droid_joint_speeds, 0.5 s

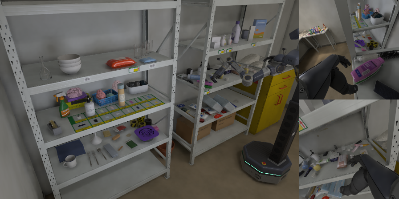R joints 88 37 -54 132 73 -82 55, 407 -213 211, 27 78 -56, 94 -33 -1, 74, tips 15 2 125, 23 92 126, 6 92 126, -10 41 66, -21 40 59. L joints 62 68 -63 80 20 -103 111, 527 538 120, 38 8 -92, 30 -95 4, 66, tips 15 -7 125, 24 -88 126, 6 -89 125, -10 -40 66, -21 -40 59. Torso joints 748. Base. Camera -834 2207 942, 75 -47 -47, -53 -85 0

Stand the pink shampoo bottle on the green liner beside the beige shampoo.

[0.00, 0.00, 0.00, 0.01, 0.00, 0.00, 0.00, 0.22, 0.000, 0.000, 0.000, 0.000, 0.000, 0.000, 0.000, 0.000, 0.000, 0.000, 0.000, 0.000, 0.000, 0.000, 0.000, -0.36, 0.19, 0.06, -0.69, -0.05, 0.06, 0.05, 0.23, 0.000, 0.000, 0.000, 0.000, 0.000, 0.000, 0.000, 0.000, 0.000, 0.000, 0.000, -0.002, -0.001, 0.000, 0.002, 0.000, 0.000, 0.000, 0.000]
